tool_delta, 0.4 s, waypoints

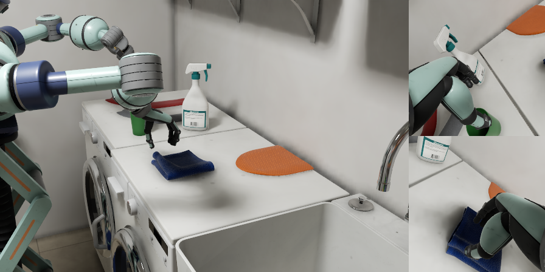R -130 571 1355, 6 100 4, 88 -7 47, 50, tips 15 15 125, 21 79 126, 4 79 125, -12 80 122. L -208 465 1589, 1 100 1, -92 1 -39, 70, tips 15 -4 124, 21 -89 126, 4 -89 125, -12 -90 121. Camera 656, 1 37 93, 100 -2 0

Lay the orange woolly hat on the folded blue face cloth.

R425639493500500503521t500490500i500510500m500509500r500509500 L500500500500500500501t500500500i500501500m500501500r500500500
